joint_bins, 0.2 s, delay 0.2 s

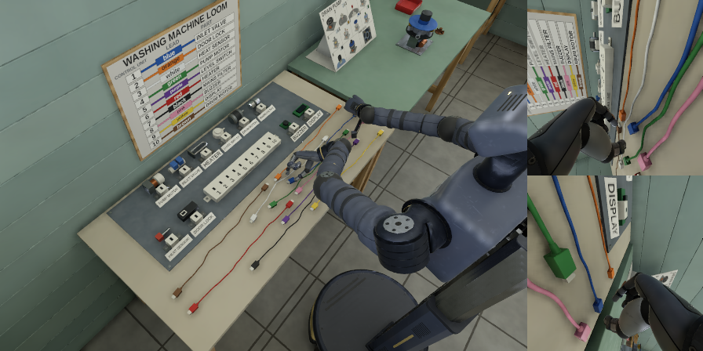R joints 46 31 -62 57 -7 -49 25, 698 -401 41, 19 -74 -65, 97 25 0, 16, tips 15 25 124, 15 69 125, 6 43 74, -10 40 66, -21 39 59. L joints 57 -9 -96 44 16 -99 61, 574 75 42, -15 75 -64, -98 -20 0, 15, tips 15 -25 124, 15 -68 125, 6 -43 74, -10 -41 66, -21 -39 60. Torso joints 783. Base. Camera -16 679 1194, 46 -36 -81, -58 -81 3

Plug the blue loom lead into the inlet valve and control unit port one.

128 128 128 127 128 129 128 41 128 128 128 128 128 128 128 128 128 128 128 128 128 128 128 124 138 130 150 114 133 117 40 128 128 128 128 128 128 128 128 128 128 128 128 128 128 128 129 128 128 128
